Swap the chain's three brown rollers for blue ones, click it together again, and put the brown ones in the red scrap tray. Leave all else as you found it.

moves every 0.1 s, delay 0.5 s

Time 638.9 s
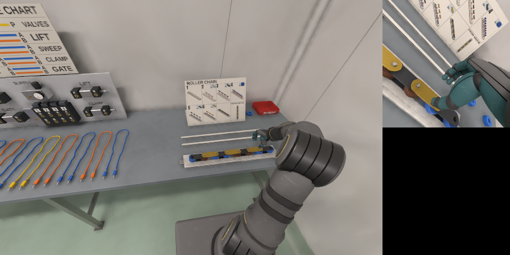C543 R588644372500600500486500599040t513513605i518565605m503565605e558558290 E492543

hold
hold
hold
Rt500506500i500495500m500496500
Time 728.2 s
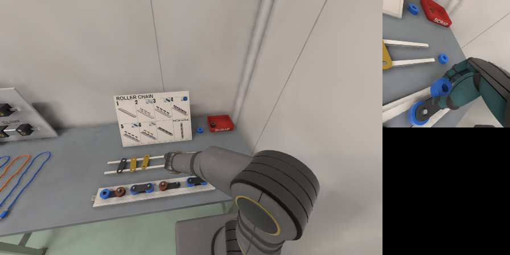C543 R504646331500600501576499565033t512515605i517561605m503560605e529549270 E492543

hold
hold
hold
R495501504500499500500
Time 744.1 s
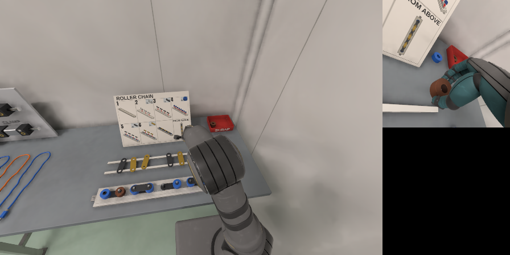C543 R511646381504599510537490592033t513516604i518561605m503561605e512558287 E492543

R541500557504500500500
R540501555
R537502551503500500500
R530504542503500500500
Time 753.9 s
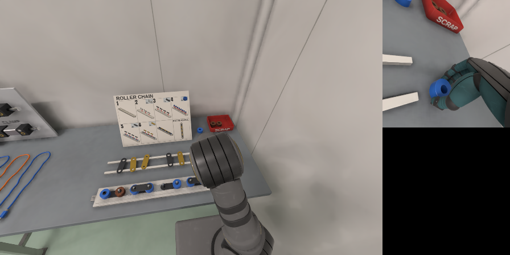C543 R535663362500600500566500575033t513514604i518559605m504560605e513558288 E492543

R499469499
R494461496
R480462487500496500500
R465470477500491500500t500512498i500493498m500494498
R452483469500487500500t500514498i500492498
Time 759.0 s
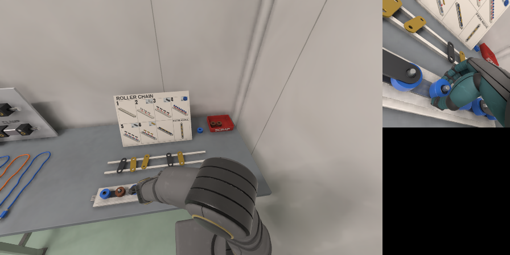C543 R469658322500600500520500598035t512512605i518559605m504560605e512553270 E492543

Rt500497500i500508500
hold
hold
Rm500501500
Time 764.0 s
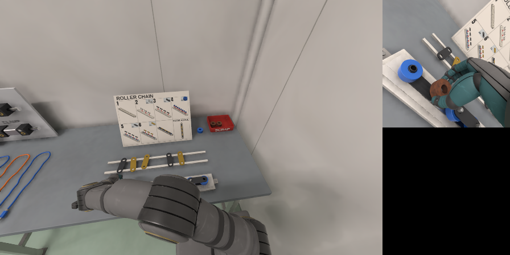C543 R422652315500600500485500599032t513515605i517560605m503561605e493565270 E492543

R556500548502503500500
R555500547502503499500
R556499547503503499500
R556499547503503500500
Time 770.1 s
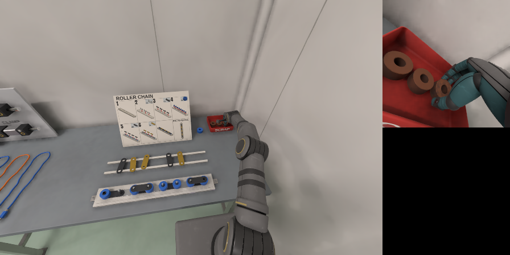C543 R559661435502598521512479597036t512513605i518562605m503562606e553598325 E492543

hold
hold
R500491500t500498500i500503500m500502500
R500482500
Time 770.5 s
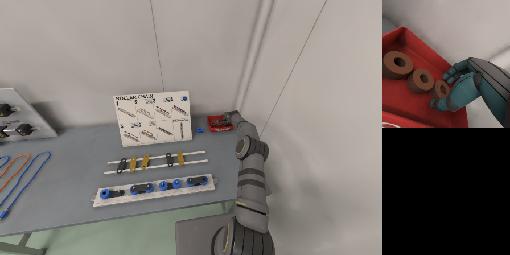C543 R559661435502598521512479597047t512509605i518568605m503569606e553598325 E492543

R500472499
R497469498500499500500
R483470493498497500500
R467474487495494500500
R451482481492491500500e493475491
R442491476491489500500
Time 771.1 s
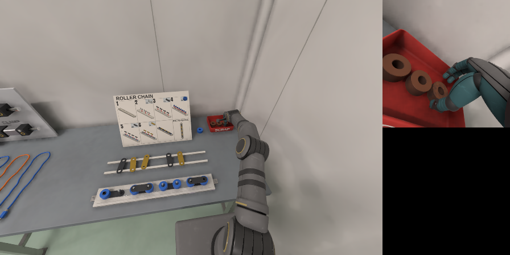C543 R559657435502598521512479597051t513508605i518571605m503571606e553596324 E492543

R438497474491488500500
R436500474490488500500
R441506477491489500500
R450512480491490500500
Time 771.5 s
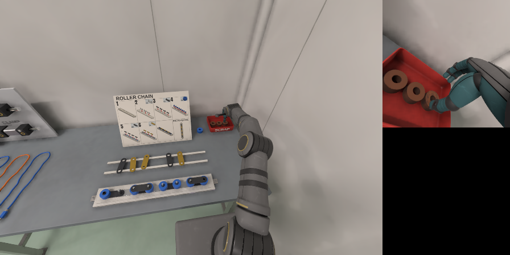C543 R554648433502598519509481598052t513507605i518572605m503571606e552589322 E492543

R467518486
R482518492
R494513497
R498506499
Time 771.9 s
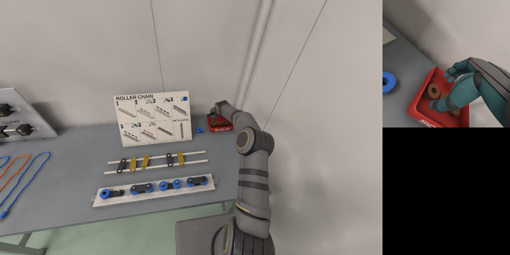C543 R532646424500600508495492600052t513507605i518572605m503571606e548581319 E492543

hold
hold
hold
hold
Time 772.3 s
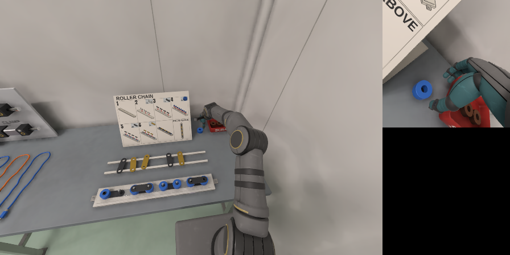C543 R518652418500600500486500599052t513507605i518572605m503571606e544581320 E492543

hold
R501499501
hold
R501500500
hold
R501500500500499500500
hold
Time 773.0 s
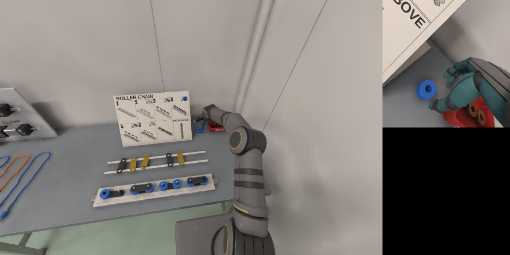C543 R518653418500600500486500599052t513507605i518572605m503571606e543582320 E492543

R500500500
R495505500
R491511500
R491518500
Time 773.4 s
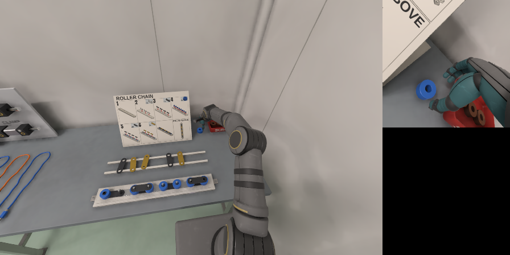C543 R518653418500600500486500599052t513507605i518572605m503571606e543582320 E492543

R494521500
R497520500
R499517500
hold
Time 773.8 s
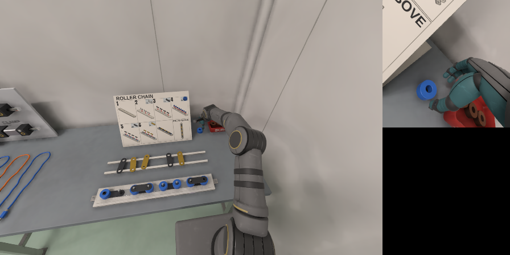C543 R517654418500600500485500599052t513507605i518572605m503571606e543582320 E492543

R500504499
hold
hold
hold
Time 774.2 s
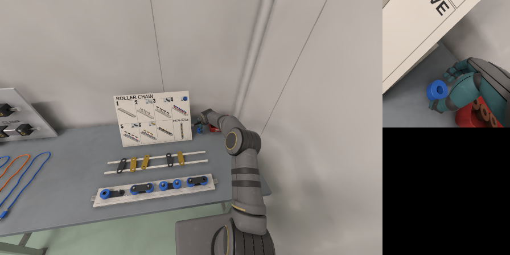C543 R515661418500600500485500599052t513507605i518572605m503571606e541585322 E492543

Rt500502500i500497500m500497500
Rt500504500i500495500m500495500
Ri500495500
Rt500504500i500495500m500495500
Rt500504500i500495500m500494500
Rt500504500i500495500
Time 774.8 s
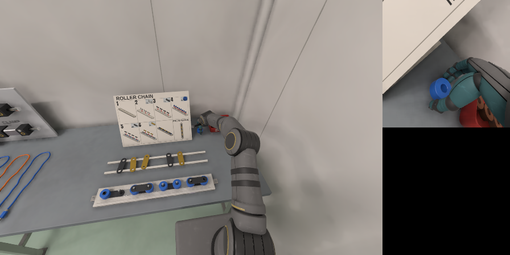C543 R515663418500600500485500599051t513507605i518571605m503571606e541586323 E492543

Rt500504500i500495500m500494500
Rt500504500i500495500m500494500
Rt500500499i500495500m500499500
Rt500504499i500499500m501499499
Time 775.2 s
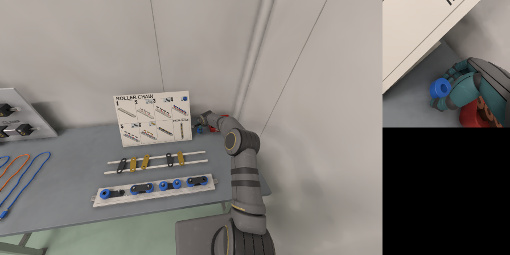C543 R515663418500600500485500599040t513512605i518565605m503565606e541586323 E492543

Rt500510498i500497499m501498498
Rt501516497i500494498m500496498
Ri500492498m500495499
Rt501514498m500494499
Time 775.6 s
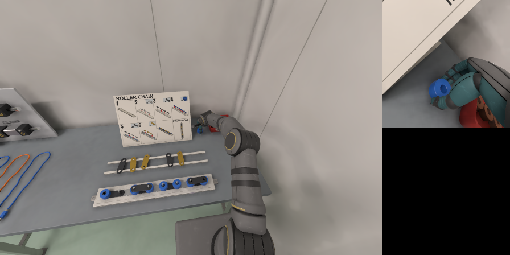C543 R515663418500600500485500599035t513513605i518561605m503560606e541586323 E492543

hold
Ri499492498
hold
hold
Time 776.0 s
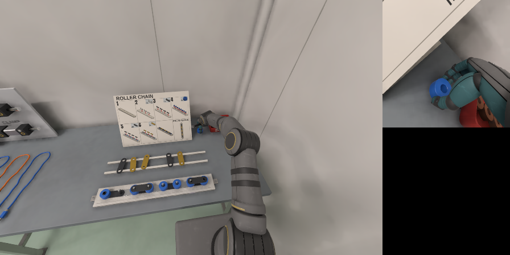C543 R515663418500600500485500599033t513515604i518561605m503561605e541586323 E492543

R500491500
R500482500
R501473500
R503469498
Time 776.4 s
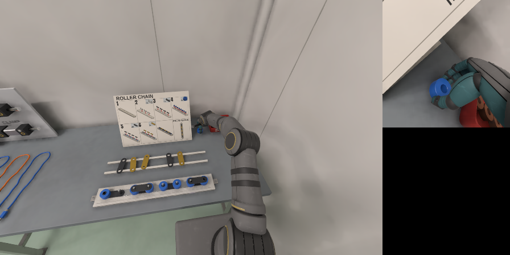C543 R515663418500600500485500599033t513515604i518560605m503561605e541586323 E492543

R512466492
R523466483
R534475475
R540487471
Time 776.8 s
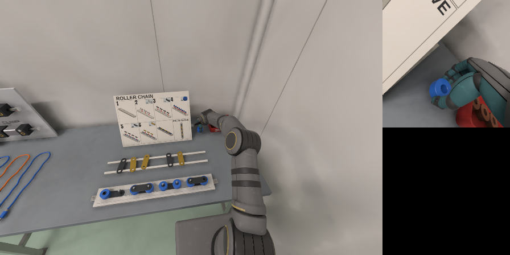C543 R515659418500600500485500599033t513515604i518560605m503560605e541585322 E492543

R535496474
R526499481
R513500490
hold
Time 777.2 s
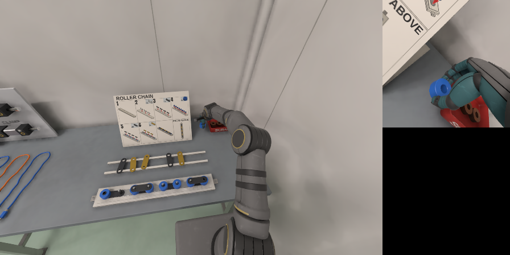C543 R521647413500600501485499599033t513515604i518560605m503560605e546575315 E492543

R501500499
hold
hold
hold
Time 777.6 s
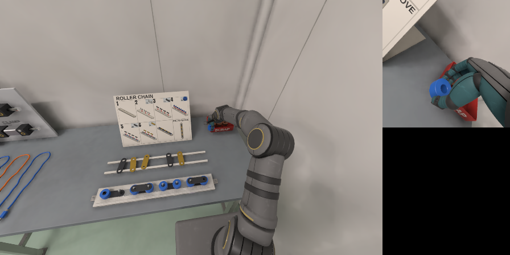C543 R532646406500600501485499599033t513515604i518560605m503560605e552569309 E492543

B498505500
B495514500
B491525500
B487535500
B483544500
B480552501
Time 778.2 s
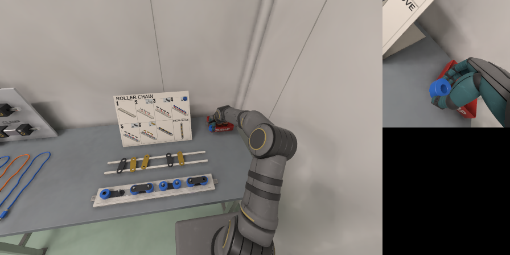C543 R532646405500600500485500599033t513515604i518560605m503560605e552569308 E492543

B478558501
B477563500
B476565500
B475566500
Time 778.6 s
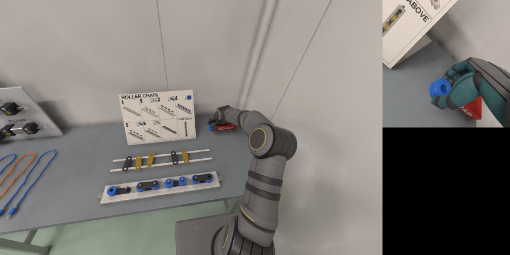C543 R532646405500600500485500599033t513515604i518560605m503560605e552569308 E492543

B475565501
B477562501
B479557500
B481551500
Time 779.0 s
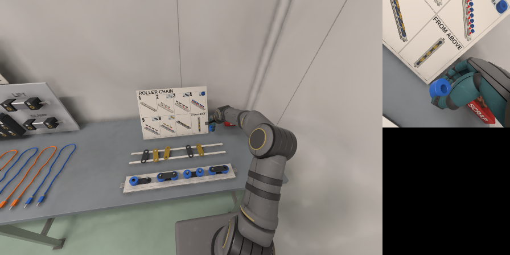C543 R532646405500600500485500599033t513515604i518560605m503560605e549569307 E492543

B483544500
B487535500
B491525500
B495514500
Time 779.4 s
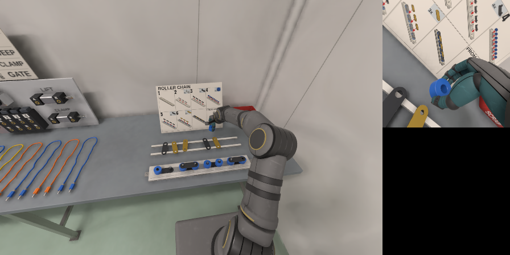C543 R532646405500600500485500599033t513515604i518560605m503560605e553569309 E492543

hold
hold
hold
hold
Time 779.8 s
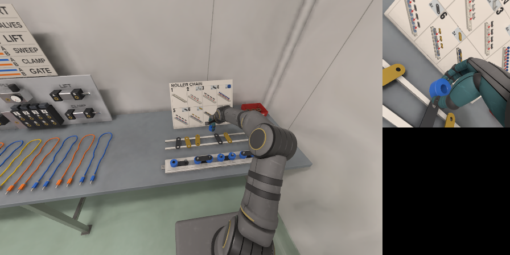C543 R532646406500600500485500599033t513515604i518560605m503560605e552569309 E492543

hold
hold
R495500492500496500500
R488500483500490500500
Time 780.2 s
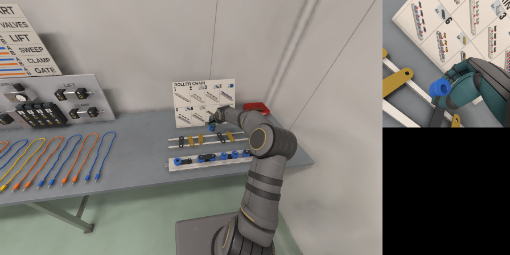C543 R532646405500600500485500599033t513515604i518560605m503560605e552569309 E492543

R478499469500483500500
R471499459500476500500
R465499450500472500500
R461499446500469500500
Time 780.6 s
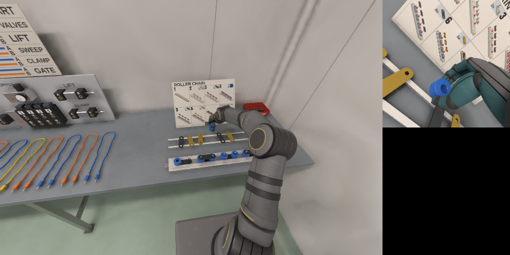C543 R532646405500600500485500599033t513515604i518560605m503560605e552569309 E492543

R459499443499468500500
R459500443499468500500
R462501447499471501500
R466501453500475501500
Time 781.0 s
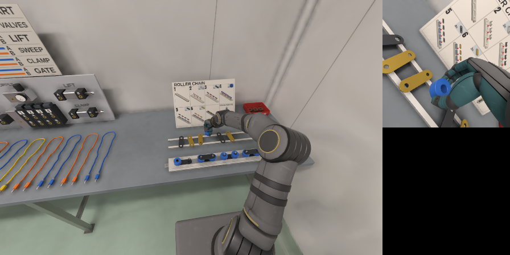C543 R522646391500600501459500591033t513515604i518560605m503560605e557565302 E492543

R475503465499480501500
R483504477499485500500
R492504489499491500500
hold
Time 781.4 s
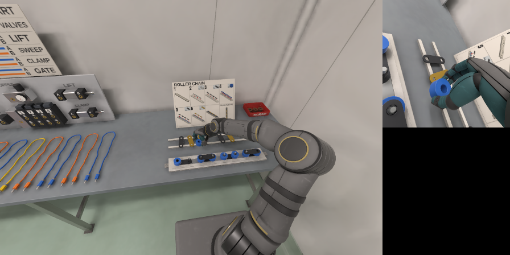C543 R508646371501600501428500570033t513515604i518560605m503560605e564563295 E492543

hold
hold
hold
hold
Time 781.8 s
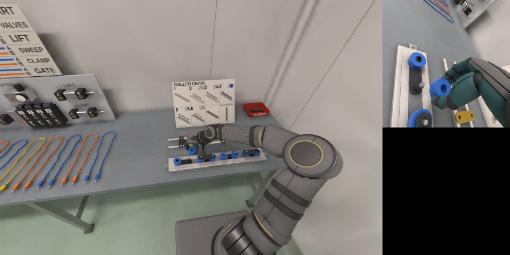C543 R501648361500600500416500554033t513515604i518560605m503560605e567565295 E492543

R500500500
R499500500
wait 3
R497501494
R495502488
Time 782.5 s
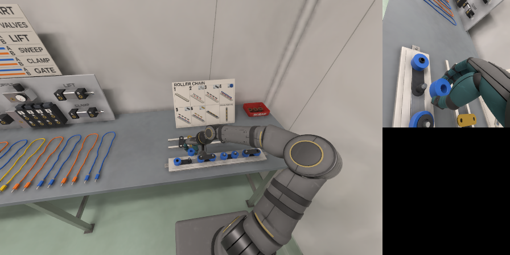C543 R500648361500600500415500553033t513515604i518560605m503560605e568566295 E492543

R493504485
R495507487
R497509492
R499511496500499500500
R500511500
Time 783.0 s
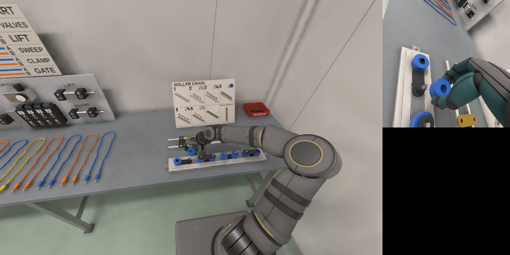C543 R499648360500600500415500553033t513515604i518560605m503560605e567565294 E492543

R500510500
R500506501
hold
hold
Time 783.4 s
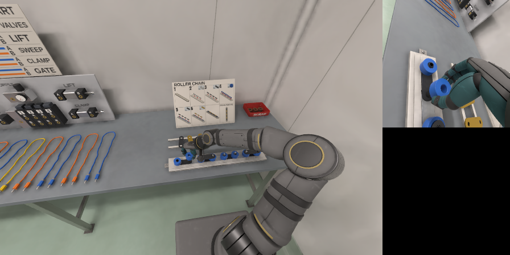C543 R498651356500600500415500553033t513515604i518560605m503560605e566564294 E492543

R500501501
R500500502
R499500501
hold
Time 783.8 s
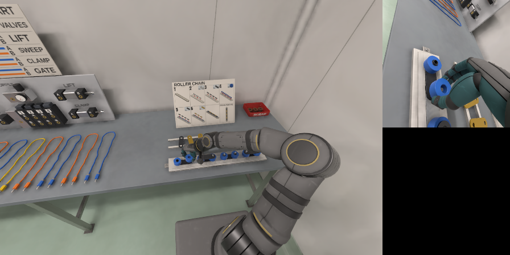C543 R498654356500600500415500552033t513515604i518560605m503560605e566565295 E492543

R499500499
R500500498
R501500498
hold
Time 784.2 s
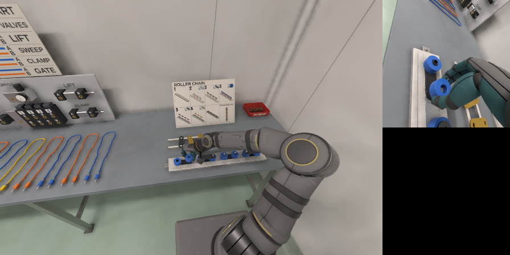C543 R498654356500600500415500552033t513515604i518560605m503560605e566565295 E492543

R502500500
R502500501
hold
R501500502
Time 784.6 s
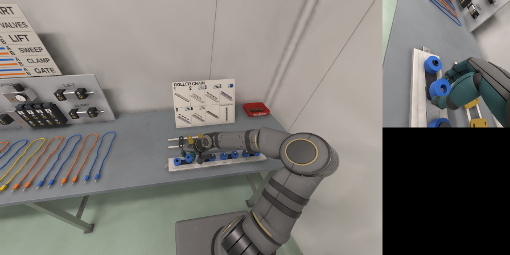C543 R497654355500600500415500552033t513515604i518560605m503560605e565564295 E492543

hold
R499499502
R499499501
R498499500
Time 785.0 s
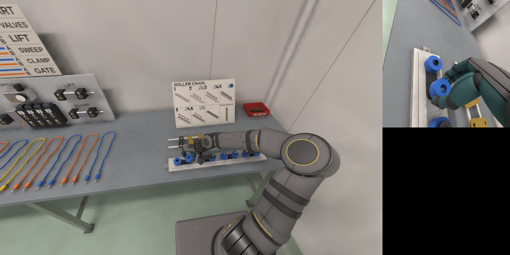C543 R498654355500600500415500552033t513515604i518560605m503560605e566565295 E492543

R499500499
R500500498
R501500499
R501500500
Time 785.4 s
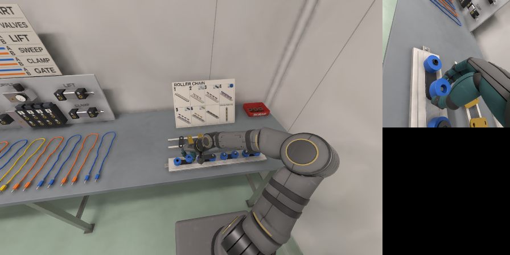C543 R498654356500600500415500552033t513515604i518560605m503560605e566565296 E492543

R501500501
hold
hold
R500504500
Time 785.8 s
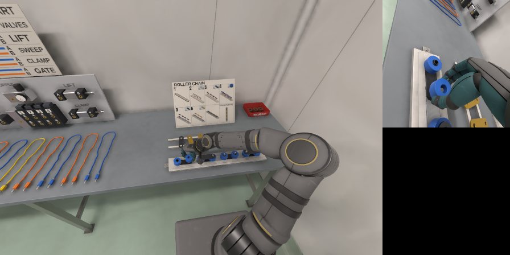C543 R498654355500600500415500552033t513515604i518560605m503560605e565564295 E492543

R500508500
R500511501
R501510501
hold
hold
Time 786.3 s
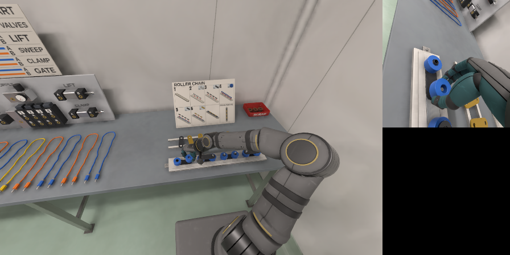C543 R498654356500600500415500552033t513515604i518560605m503560605e566565296 E492543

hold
Rt500510498i500494499m500495498
Rt500504500i500498500m500498500
Rt500499500i500501500m500501500
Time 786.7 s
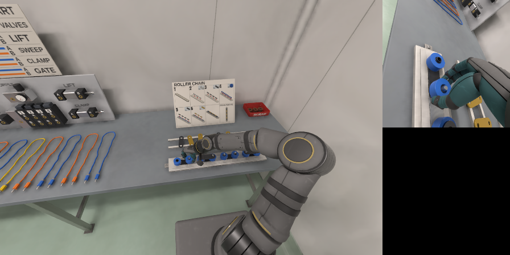C543 R498658356500600500415500552033t513515604i518560605m503560605e565566297 E492543

Rt500499500i500501500m500502500
Rt500498500i500502500m500502500
Rt500498500i500502500m500503500
Rt500495500i500506500m500507500
Ri500506500m500507500
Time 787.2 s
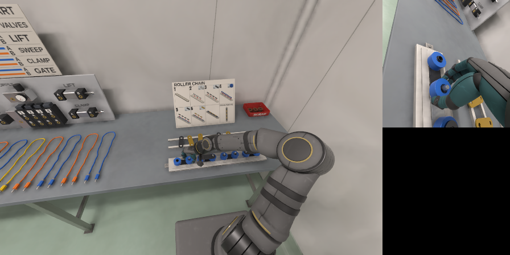C543 R498658356500600500415500552034t513514605i518561605m503561606e565566297 E492543

Rt500497500i500505500
Ri500503500
hold
hold
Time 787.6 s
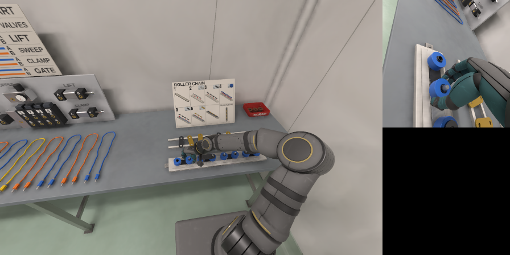C543 R498658356500600500415500552039t513512605i518563605m503563606e565566297 E492543

hold
R500491501t500504500i500497500m500497500
R499481503t500505500i500495500m500495500
R496471514500495500500t500505500m500495500
R492467527500489500500t500504499m500498499e511518514
R486475545500481501500t500501500m500498500e508537537
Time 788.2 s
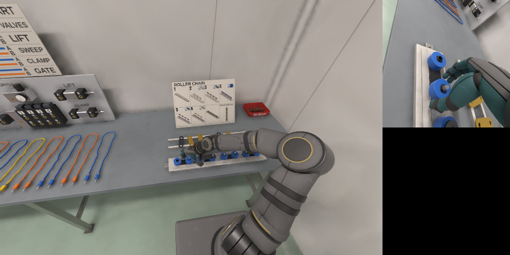C543 R498658356500600500415500552048t513508605i518569605m503570606e565566297 E492543

R483486558500476501500t500503500i500498500m500498500e496550553
R481497566500474500500t500509499i500494499m500496499e479559561
R481502566500474500500t500502500i500499500m500499500e461559558
R482510559500476500500t500498500i500501500m500501500e447557549
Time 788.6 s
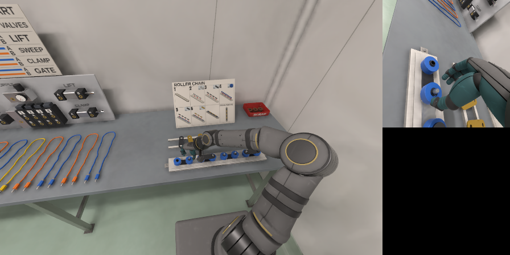C543 R496649360500600500412500547039t513513605i518565605m503565605e567567298 E492543

R485518548501479500500e441552537
R490523531501487500500
R496521516t500499500
R499513506
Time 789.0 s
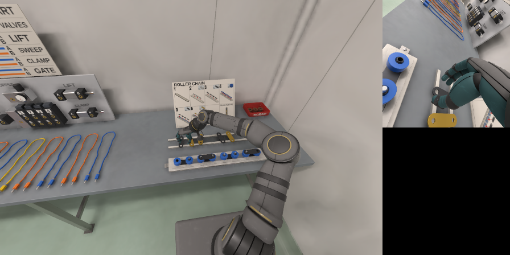C543 R490646382500600500402500518030t513519604i518561605m503562605e561587317 E492543

hold
R501500501501500500500
R501499500
hold
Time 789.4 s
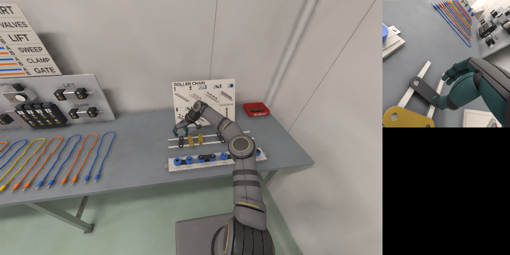C543 R485653394499600499400499499037t513515604i518564605m503564605e545602327 E492543

hold
hold
hold
R500504497
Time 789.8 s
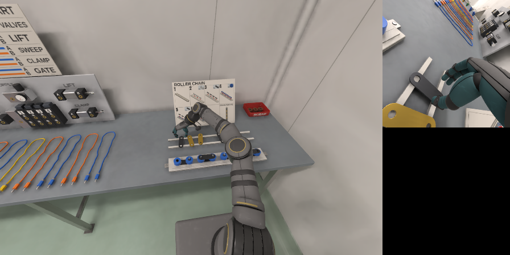C543 R485654395500600500400500499037t513515604i518564605m503564605e544603327 E492543

R499510493
R499516491
R498519492
R499517495
R499513497
R500508499
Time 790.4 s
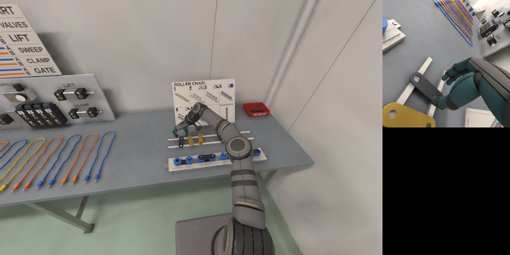C543 R485655395500600500400500499037t513515604i518564605m503564605e545602327 E492543

hold
hold
hold
R501499500
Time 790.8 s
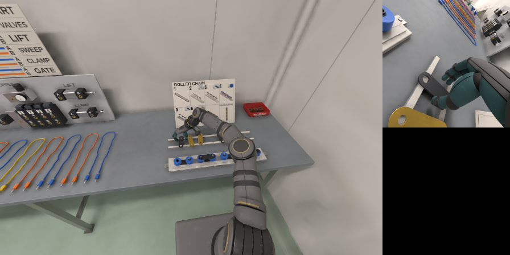C543 R485662392500600500400500499037t513515604i518564605m503564605e548604327 E492543

hold
hold
R501498500
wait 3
R500500499
